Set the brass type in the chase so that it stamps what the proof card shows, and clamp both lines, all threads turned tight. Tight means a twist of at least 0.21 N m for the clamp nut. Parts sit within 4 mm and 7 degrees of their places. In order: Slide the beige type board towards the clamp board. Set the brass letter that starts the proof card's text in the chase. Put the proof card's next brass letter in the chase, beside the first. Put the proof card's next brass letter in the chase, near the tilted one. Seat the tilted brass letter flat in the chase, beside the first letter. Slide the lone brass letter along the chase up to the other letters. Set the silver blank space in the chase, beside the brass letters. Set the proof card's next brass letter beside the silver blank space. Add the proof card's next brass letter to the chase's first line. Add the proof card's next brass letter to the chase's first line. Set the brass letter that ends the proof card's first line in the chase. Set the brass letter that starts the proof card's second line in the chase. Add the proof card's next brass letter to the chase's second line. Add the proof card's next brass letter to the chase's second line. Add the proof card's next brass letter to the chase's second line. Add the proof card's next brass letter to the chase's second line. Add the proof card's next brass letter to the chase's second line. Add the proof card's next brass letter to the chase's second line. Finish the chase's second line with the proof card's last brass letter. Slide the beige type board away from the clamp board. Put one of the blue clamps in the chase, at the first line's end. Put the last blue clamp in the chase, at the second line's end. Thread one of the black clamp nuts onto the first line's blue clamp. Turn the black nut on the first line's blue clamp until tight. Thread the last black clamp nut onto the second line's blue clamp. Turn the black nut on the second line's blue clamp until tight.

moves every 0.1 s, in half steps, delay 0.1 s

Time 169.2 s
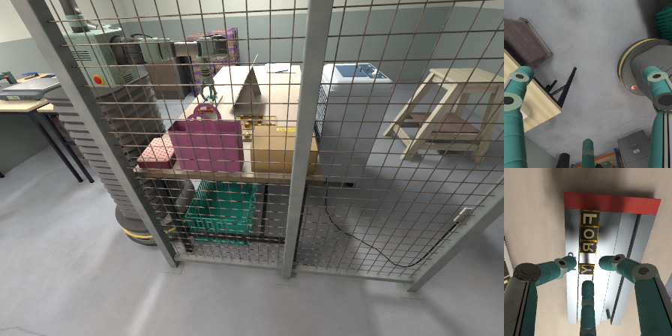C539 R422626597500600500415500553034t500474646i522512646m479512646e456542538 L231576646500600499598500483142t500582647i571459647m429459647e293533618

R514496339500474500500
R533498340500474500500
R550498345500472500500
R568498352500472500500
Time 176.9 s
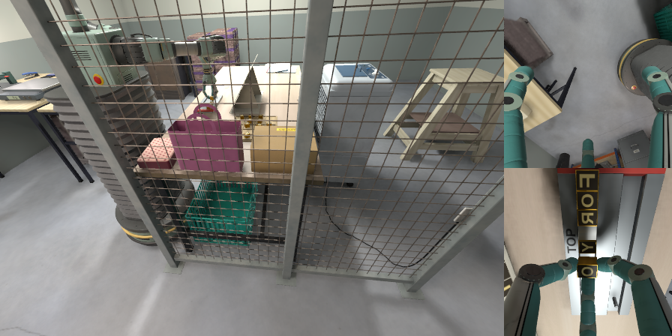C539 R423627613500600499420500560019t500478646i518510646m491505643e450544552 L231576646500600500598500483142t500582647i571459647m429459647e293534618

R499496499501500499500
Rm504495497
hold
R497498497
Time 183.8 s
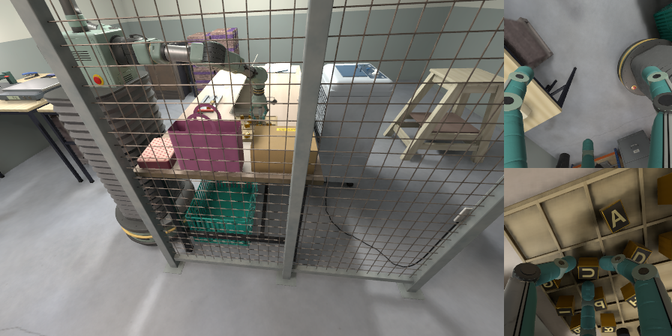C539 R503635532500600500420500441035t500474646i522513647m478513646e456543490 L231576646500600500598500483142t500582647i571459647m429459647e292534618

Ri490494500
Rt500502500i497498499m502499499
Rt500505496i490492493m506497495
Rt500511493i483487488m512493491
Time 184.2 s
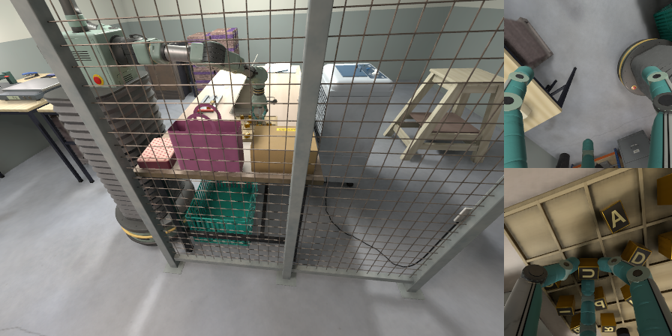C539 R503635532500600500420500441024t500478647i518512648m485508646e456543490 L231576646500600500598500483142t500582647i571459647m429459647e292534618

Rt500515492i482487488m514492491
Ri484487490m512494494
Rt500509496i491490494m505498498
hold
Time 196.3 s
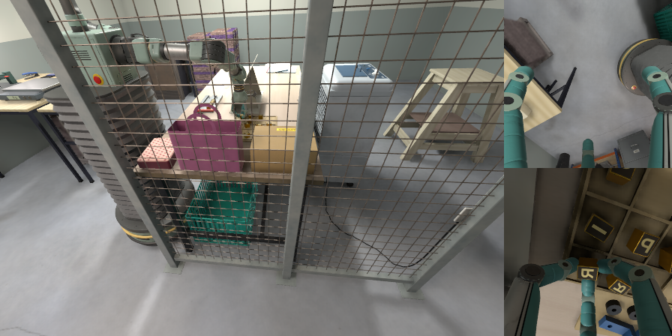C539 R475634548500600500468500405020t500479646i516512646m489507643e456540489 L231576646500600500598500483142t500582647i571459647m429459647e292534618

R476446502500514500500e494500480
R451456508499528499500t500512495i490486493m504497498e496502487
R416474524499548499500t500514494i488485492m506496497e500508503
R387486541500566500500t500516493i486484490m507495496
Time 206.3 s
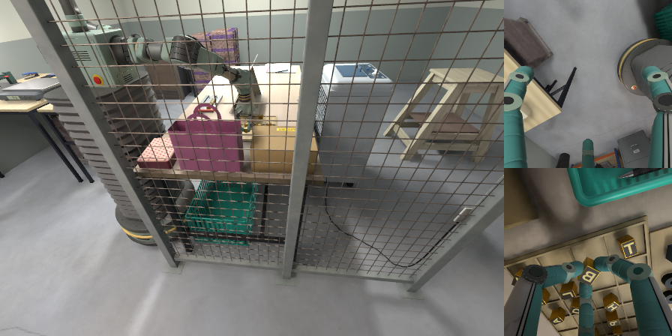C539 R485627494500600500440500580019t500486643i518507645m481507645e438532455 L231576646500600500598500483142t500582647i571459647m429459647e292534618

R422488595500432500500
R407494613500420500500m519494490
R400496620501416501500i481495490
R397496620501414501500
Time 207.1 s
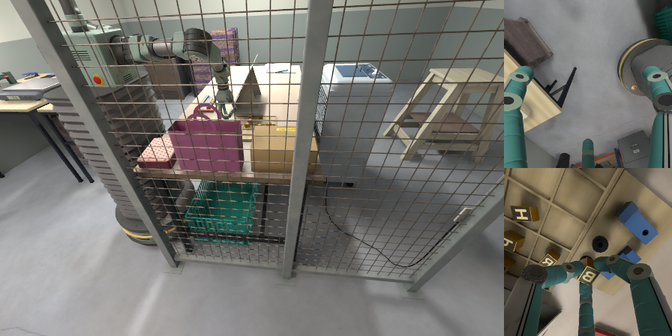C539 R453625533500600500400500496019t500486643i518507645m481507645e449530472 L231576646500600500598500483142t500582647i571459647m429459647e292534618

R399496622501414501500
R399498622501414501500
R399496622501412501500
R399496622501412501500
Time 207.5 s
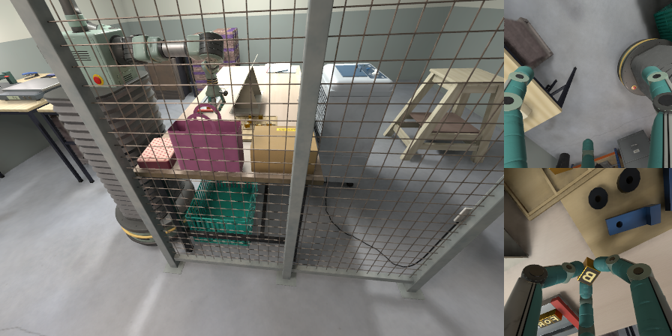C539 R436625553500600500414500448019t500486643i518507645m481507645e457536493 L231576646500600500598500483142t500582647i571459647m429459647e292534618

R399496622501414501500
R399498622501414499500m520495490
R400500620501414499500e493550671
R406504615501418499500e480540667
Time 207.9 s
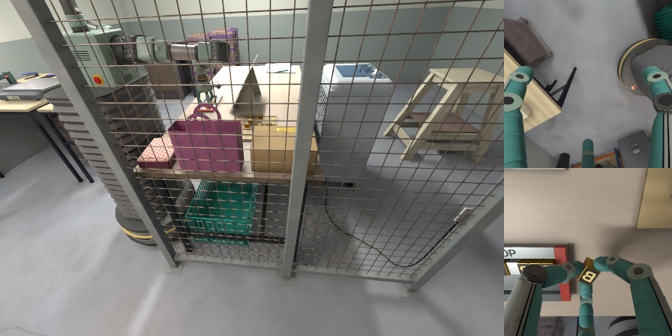C539 R419625574500600500451500413019t500486643i518507645m482507645e459547519 L231576646500600500598500483142t500582647i571459647m429459647e292534618

R414506603500426500500i480495490
R436506575500446500500
R458504546501466501500
R481500520
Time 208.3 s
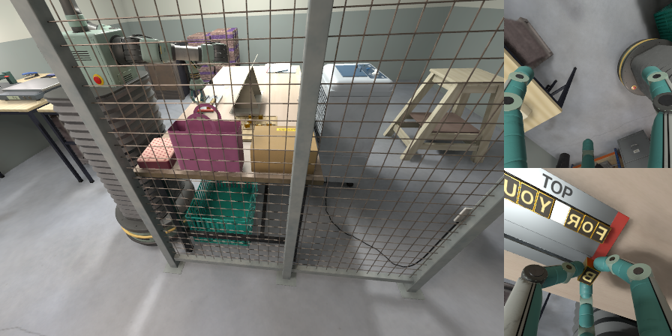C539 R407627588500600499483499401019t500486643i518507645m482507645e455550538 L231576646500600499598500483142t500582647i571459647m429459647e292534618

R492498506501494501500
Ri480496490
hold
hold
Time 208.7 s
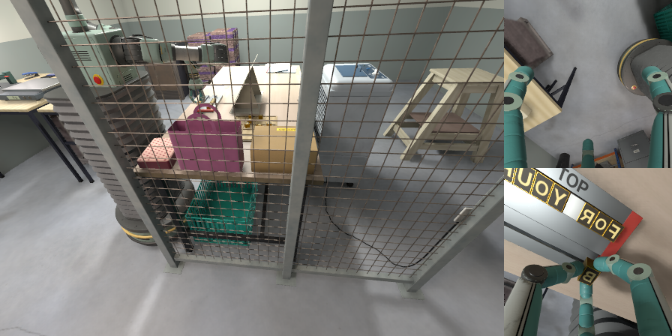C539 R406627590499600500488500401019t500486643i518507645m482507645e454551541 L231576646500600500598500483142t500582647i571459647m429459647e293534618

R500504497501502499500t500505498
R503512497
R503522497
R501526499500502500500
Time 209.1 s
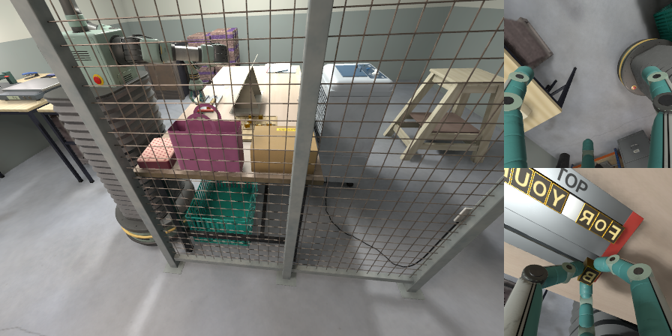C539 R407629590500600500487500401019t500486643i518507645m482507645e454552541 L231576646500600500598500483142t500582647i571459647m429459647e292534618

R499524499m520496490
R497520497
R497512497
hold
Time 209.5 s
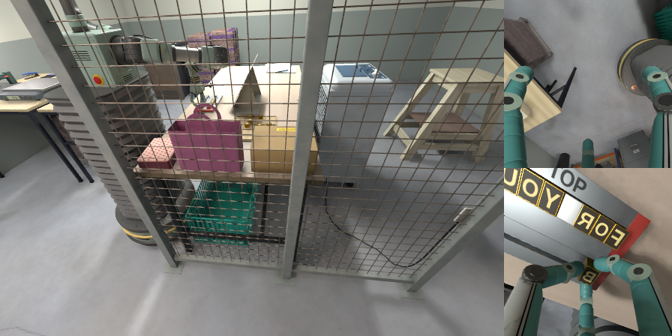C539 R406633590500600500486500401019t500486643i518507645m481508645e454554541 L231576646500600500598500483142t500582647i571459647m429459647e292534618

R498502493m521495490
R498502490t500504498i485495493m515495493
Rt500501499i495499498m506499498
Rt500499500i500501500m499500500
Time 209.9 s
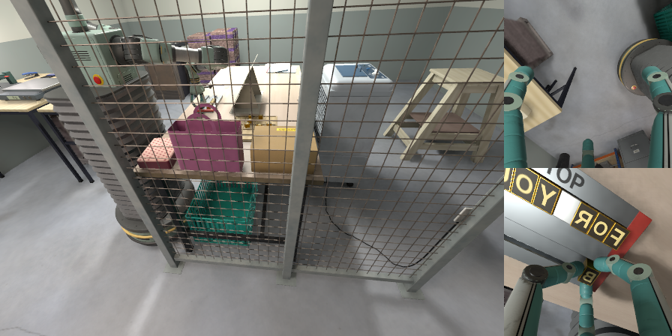C539 R406634589500600500486500401020t500485643i518507645m481508645e454554540 L231576646500600500598500483142t500582647i571459647m429459647e292534618

Rt500498500i502501500m498501500
R499496499t500497500i502502500m498501500
hold
Ri501501500m500501500
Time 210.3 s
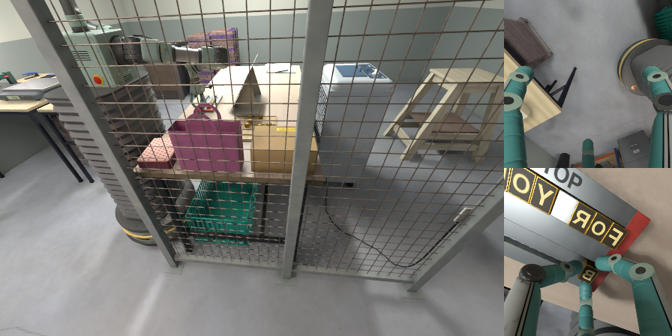C539 R406634588500600500486500401026t500482643i520509645m478509646e454554540 L231576646500600500598500483142t500582647i571459647m429459647e292534618

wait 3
R499490499
R499482499
R499466499
R503458494
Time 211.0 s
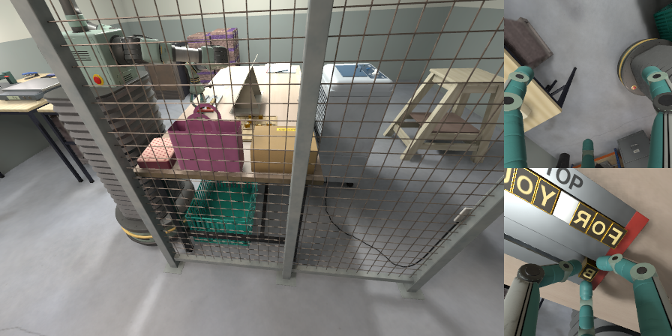C539 R407632589500600500486500401027t500482643i520509645m478510646e454553540 L231576646500600500598500483142t500582647i571459647m429459647e292534618

R520458486500506500500t500497501i501501500m501501500
R545466471499512499500t500495503i501502501m500502501
R578480445499522499500t500494503i501503501m500502501
R608490421500528500500t500495502i501503501m499502501
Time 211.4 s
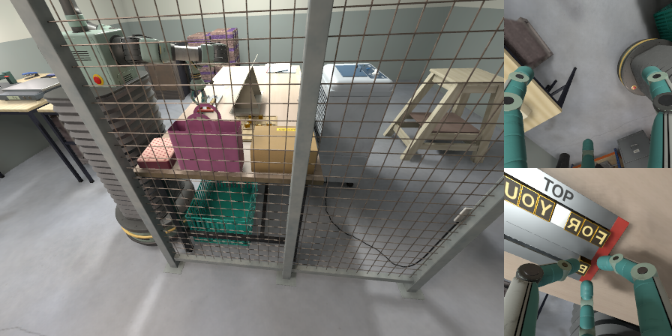C539 R413626585500600500480500402031t500478646i521511646m478511646e457549532 L231576646500600500598500483142t500582647i571459647m429459647e292534618

R627496400500534500500
R633496389500536500500
R633496389500538500500
R634496390500538500500
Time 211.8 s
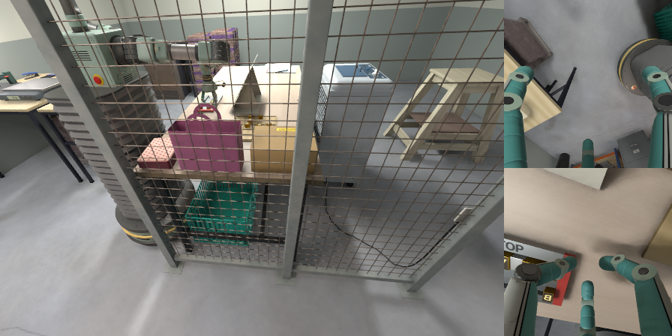C539 R435626568499600500461500408034t500475646i522513646m478512647e459542506 L231576646500600500598500483142t500582647i571459647m429459647e292534618

R638496397500538500500i501500500
R644496406500538497500e482470410
R653498423500538497500t500499500
R659500440500538497500
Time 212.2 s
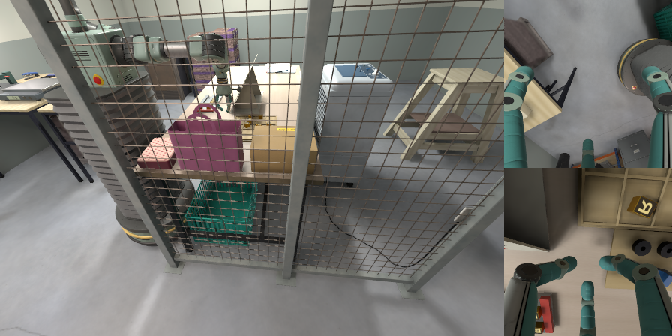C539 R460626552500600500441500419035t500474646i522513646m478512647e456535489 L231576646500600500598500483142t500582647i571459647m429459647e292534618

R656504462500536500500
R644504484500532500500
R607504498500522500500
R567502503500514497500
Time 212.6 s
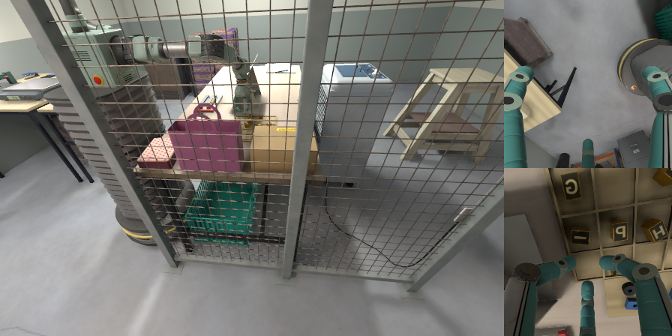C539 R485627548499600500427499432036t500474646i523513646m478512647e457536492 L231576646500600500598500483142t500582647i571459647m429459647e292534618

R530500501
R510496498
hold
hold
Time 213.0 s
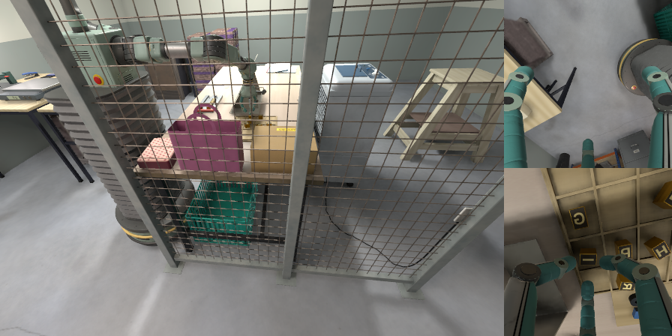C539 R489628548500600500425500434036t500474646i523513646m478512647e457537493 L231576646500600500598500483142t500582647i571459647m429459647e292534618

hold
hold
R497506500
R497516500
R499528499
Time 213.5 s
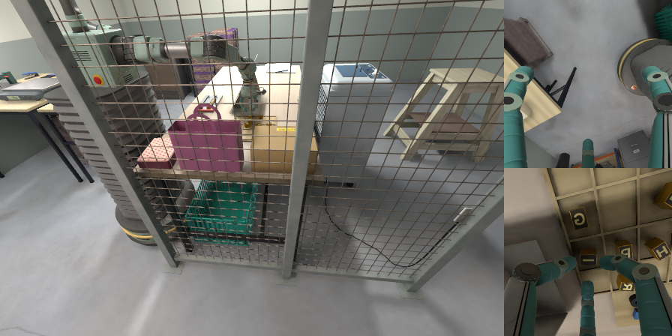C539 R489629548500600500425500434036t500474646i523513646m478512647e457537494 L231576646500600500598500483142t500582647i571459647m429459647e292534618

R499534499
R497530497
R497522497
R499512499
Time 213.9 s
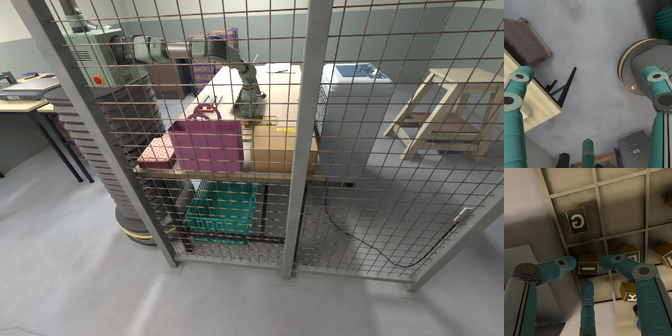C539 R489635548500600500425500434036t500474646i523513646m478512647e458539496 L231576646500600500598500483142t500582647i571459647m429459647e292534618

R497504500
hold
Rt500503500i497498500m504498500
Rt500511500i490495500m511494500
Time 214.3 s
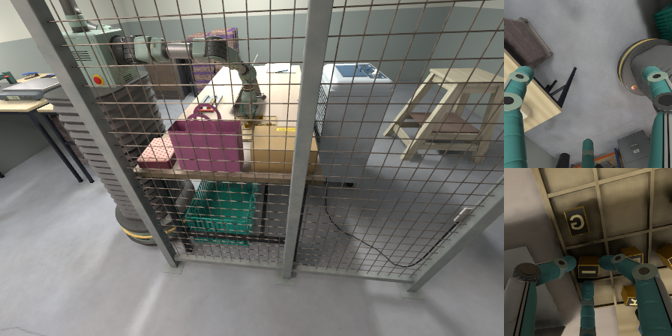C539 R489636548500600500425500434034t500474646i522512646m478512647e458539497 L231576646500600500598500483142t500582647i571459647m429459647e292534618

Rt500511500i490495500
Rt500502500i501501500m505497500
Rt500504498i495495497m503498498
Rt500510495i487490492m510495494
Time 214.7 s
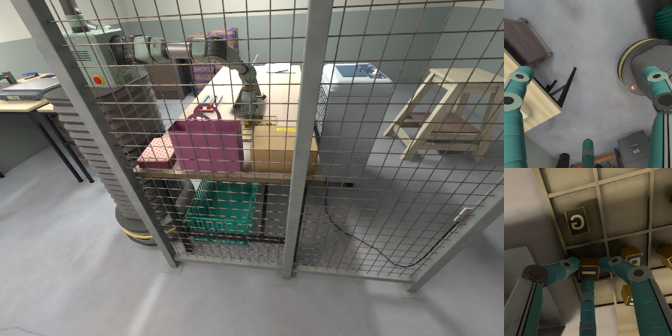C539 R489635548500600500425500434023t500479647i519513647m487507647e458539497 L231576646500600500598500483142t500582647i571459647m429459647e292534618

Rt500516492i479486488m516491489
Rt500517492i478485487m517491489
Rt500512495i485488492m510495494
Ri487487492m509496495
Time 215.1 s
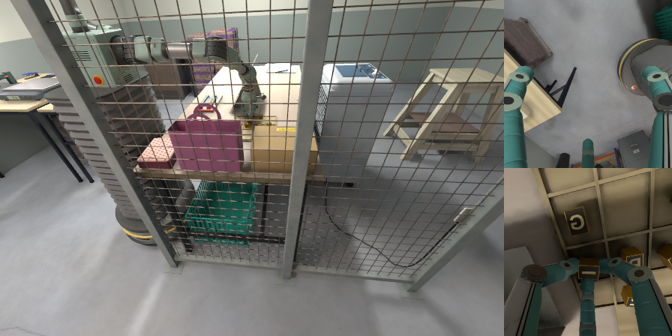C539 R489636548500600500425500434019t500480646i516513646m490505644e458539497 L231576646500600500598500483142t500582647i571459647m429459647e292534618

hold
hold
R499486499
R499474499
R497456497500502500500i487486492
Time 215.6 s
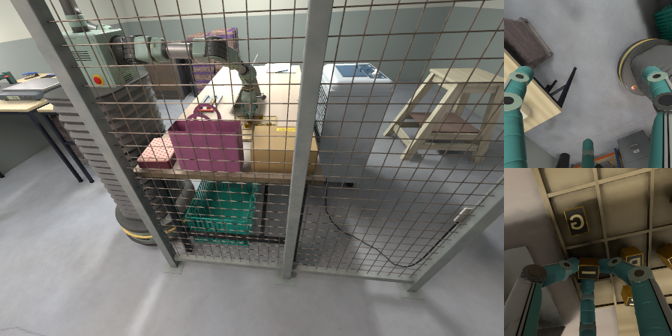C539 R489635548500600500425500434019t500480647i517512646m490505644e458539496 L231576646500600500598500483142t500582647i571459647m429459647e292534618

R493444499
R475446498500510500500t500514494i486485491
R449456498500520500500t500515493i484484490m511495494e494490469
R411472503500536500500t500517492i482483488m513494493e491492466
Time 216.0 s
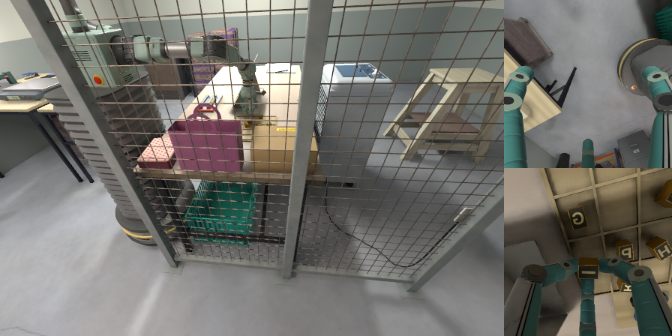C539 R488628548500600500424500435019t500480647i517512647m490505644e457537493 L231576646500600500598500483142t500582647i571459647m429459647e292534618

R380486509500548500500t500518491i481482487m514493492e493498473
R359494525500556500500e498502493
R354496542500560500500m513494492e506510517
R357496562500562500500
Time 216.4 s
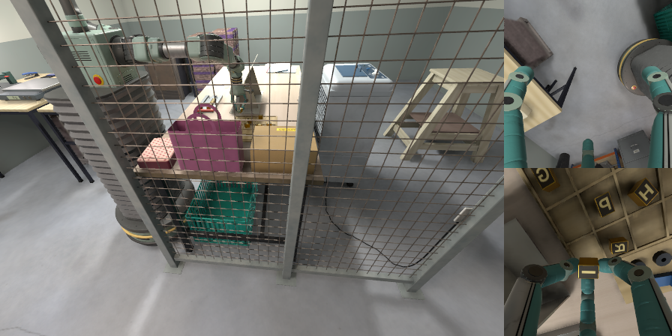C539 R468625550501600500409500459018t500480646i517512647m490505644e456536488 L231576646500600500598500483142t500582647i571459647m429459647e292534618

R364496574500564503500
R371498587500564503500
R377496595501564501500i482481488m513494493
R380496601500564500500
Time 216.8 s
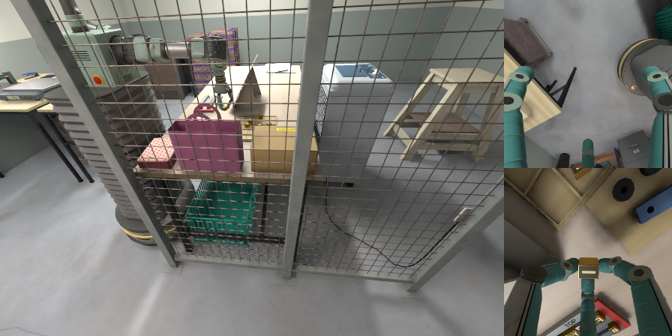C539 R445625563500600500400500495018t500480646i517512647m490505644e458540502 L231576646500600500598500483142t500582647i571459647m429459647e292534618

R383496604500564500500
R383498604500564500500
R383500601500564500500e484536652
R387504591500560500500i481481486m511494493
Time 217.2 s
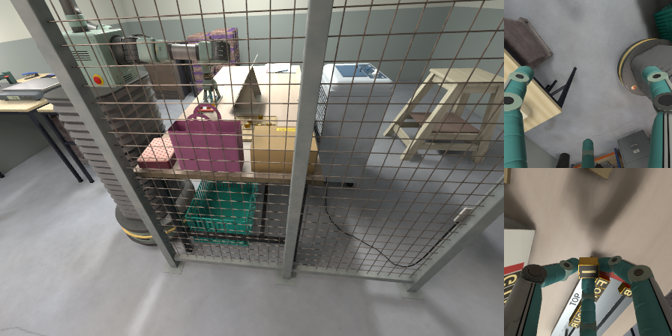C539 R425625581500600500405500531018t500480646i518511647m491506644e458547525 L231576646500600500598500483142t500582647i571459647m429459647e292534618

R395506579500554500500
R419506555501540501500 L497498497
R447504532501526501500
R473500513
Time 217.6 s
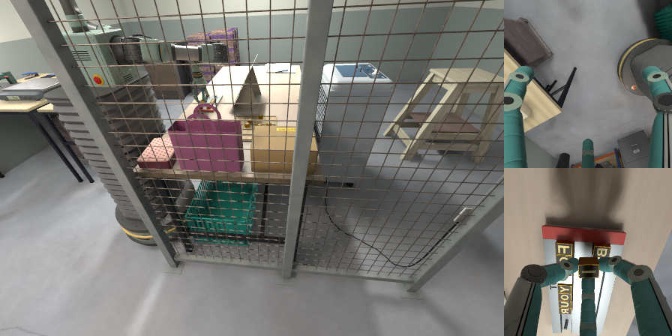C539 R409627593500600500418500557018t500480646i518511647m491506644e453552542 L231576646500600499598500483142t500582647i571459647m429459647e292534618

R490498504
hold
Rm510494494
hold
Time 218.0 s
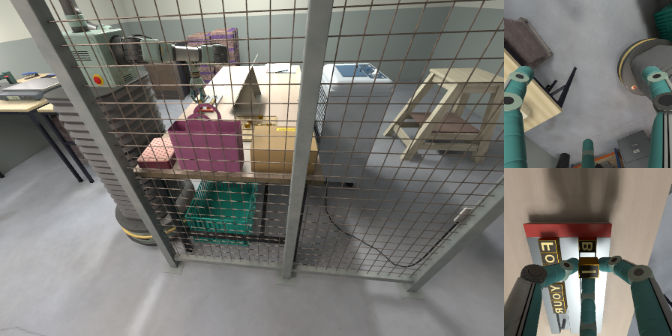C539 R407627595499600500420499560018t500480646i518511647m491505644e453552544 L231576646500600500598500483142t500582647i571459647m429459647e292534618

hold
R499504499501506499500
R500512500501510499500
R500522500
R499528499m509494495
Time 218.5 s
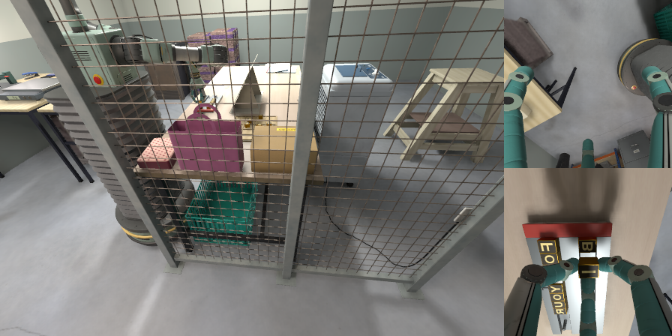C539 R407629595500600501422499563018t500480646i518511647m491505644e453553544 L231576646500600500598500483142t500582647i571459647m429459647e292534618

R499526499
R499522499
R499512499
R499506496
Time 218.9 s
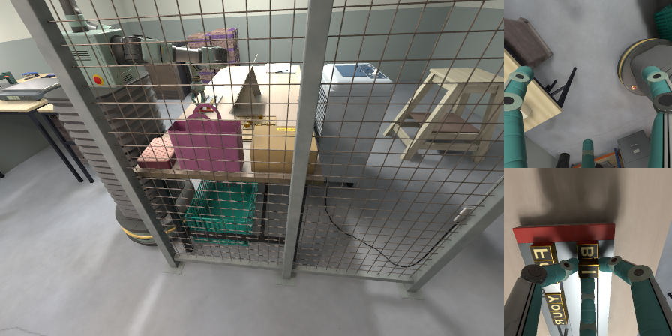C539 R407633595500600500423500564018t500480646i518511647m491505645e452556544 L231576646500600500598500483142t500582647i571459647m429459647e292534618

R496502493
R497500492t500514493i484487490m507496496
Rt500505498i495495497m502499499
Rt500499500i501500500m499500500
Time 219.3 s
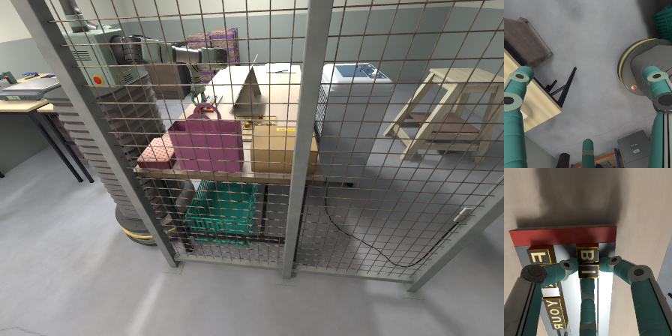C539 R407634594500600501423499563019t500480646i518511647m490505645e452556543 L231576646500600500598500483142t500582647i571459647m429459647e292534618

Rt500498500i502500500m498501500
Rt500497500i503501500m498501500
Rt500496500i504501500m497502500
R497498497499500499500t500495500i505502500m491505501
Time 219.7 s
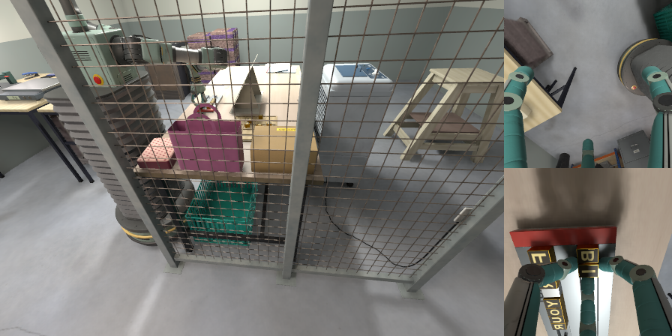C539 R407634594500600501423499563024t500477647i520513647m488507645e452556543 L231576646500600500598500483142t500582647i571459647m429459647e292534618

Rm491506501
Rt500496500i503501500m493505501
R499498499500500500500t500499500m496503501
hold
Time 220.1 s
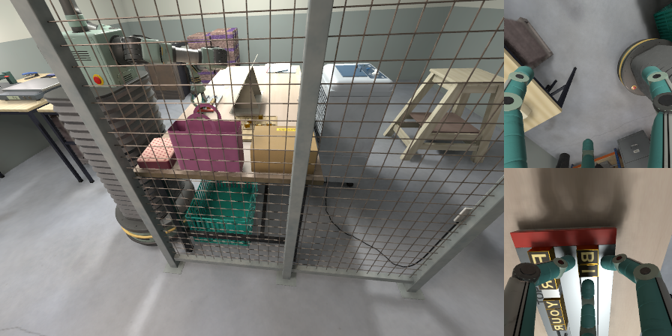C539 R407634594500600500423500563037t500472647i524514646m479512646e452556544 L231576646500600500598500483142t500582647i571459647m429459647e292534618

Rt500503499i498499499m501499499
Rt500507498i492495497m507495497
Rt500511496i486492494m513492494
Rt500510496i487492494m512493494
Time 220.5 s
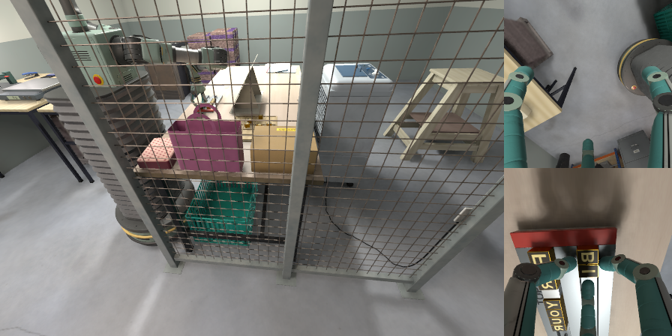C539 R407634594500600500423500563025t500478645i519511644m485509644e452556544 L231576646500600500598500483142t500582647i571459647m429459647e292534618

Rt500496502i504502503m493504503
R499496499t500495503i506502503m488507505
Rt500494503i507502503m488507505
R499492499t500497501m495503502
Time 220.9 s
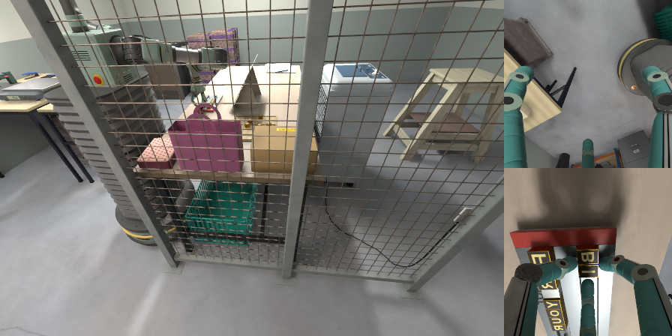C539 R407634594500600500423500563035t500474647i522513647m478513647e452556544 L231576646500600500598500483142t500582647i571459647m429459647e292534618

R497486497m499500500
R497476497m501500499
R499462496t500501499i499500499
R505456486i498499499m501500500
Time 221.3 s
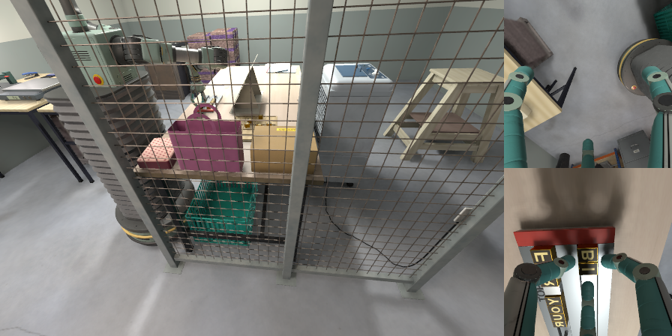C539 R407631594500600500423500563038t500473647i525514647m477513646e453555543 L231576646500600500598500483142t500582647i571459647m429459647e292534618

R516460466500496500500
R534472433500492500500
R554484399500488500500i499500500
R569492372500486500500
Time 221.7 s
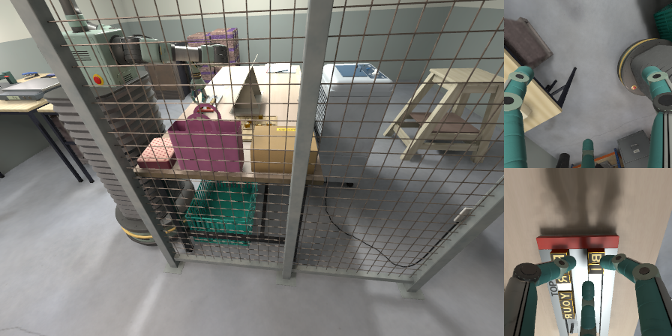C539 R411626587500600500421500561037t500474646i523513647m478513647e455551538 L231576646500600499598500483142t500582647i571459647m429459647e292534618

R581496356500484500500
R590496356500484500500
R597496360500484500500
R607498370500484500500
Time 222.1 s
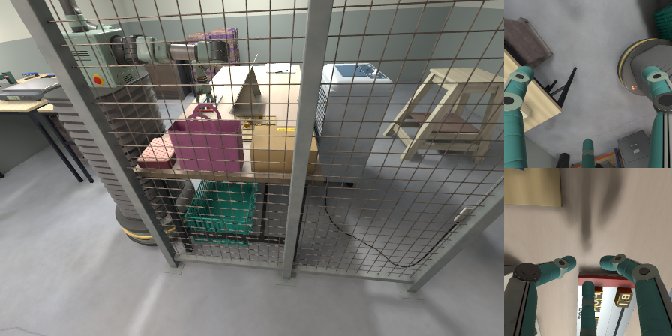C539 R425626564500600500416500554036t500474646i523513647m478513647e459544511 L231576646500600500598500483142t500582647i571459647m429459647e292534618

R617498379500484500500e468446360
R631498393499484499500
R641498409500484500500
R646500427500484500500
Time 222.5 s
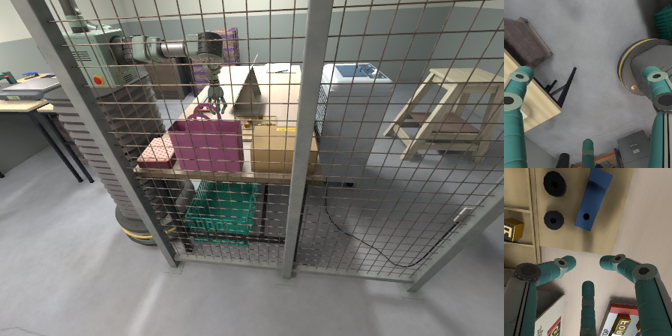C539 R449626543500600500411500545036t500474646i523513647m478513647e453532482 L231576646500600500598500483142t500582647i571459647m429459647e292534618

R642504445500484500500
R620504463499486499500
R583504480
R545500491500494497500
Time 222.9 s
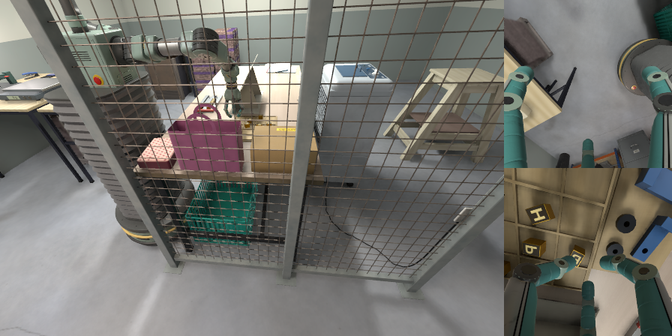C539 R471627536499600500407499538036t500474646i523513647m478513647e452530479 L231576646500600500598500483142t500582647i571459647m429459647e292534618

R517498497
hold
R500496497
hold
hold
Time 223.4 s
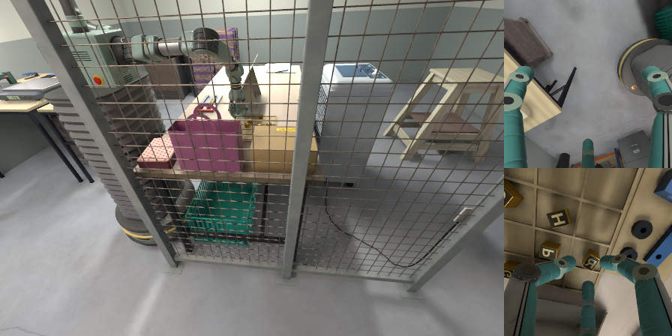C539 R473627535500600500407500536036t500474646i523513647m478513647e452530480 L231576646500600500598500483142t500582647i571459647m429459647e292534618

R499506499e503514503
R496516499e504514507
R496528499
R496536499
R499532499
